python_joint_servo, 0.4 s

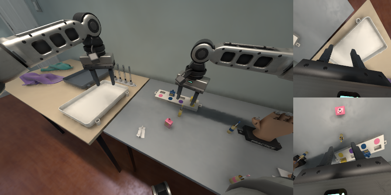R joints 104 66 -99 114 96 -91 102, 394 -285 109, 0 0 -100, 81 58 0, 55. L joints 97 10 -81 60 91 -103 41, 537 51 172, 0 0 -100, 17 98 0, 56. Torso joints 306. Base. Head -16 41. Camera 121 -23 408, 73 -21 -65, -27 -96 0
right.servo_j([1.811, 1.151, -1.725, 1.996, 1.683, -1.588, 1.788])
right.gripper.move(0.055)
left.servo_j([1.689, 0.177, -1.406, 1.050, 1.580, -1.791, 0.709])
left.gripper.move(0.056)
torso.move(0.306)
base.move(0.000, 0.000, 0.000)
head.move(-0.278, 0.709)

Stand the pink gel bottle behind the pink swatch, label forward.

right.servo_j([1.790, 1.011, -1.712, 2.177, 1.695, -1.539, 2.255])
left.servo_j([1.691, 0.175, -1.405, 1.048, 1.581, -1.793, 0.709])
torso.move(0.305)
head.move(-0.277, 0.709)
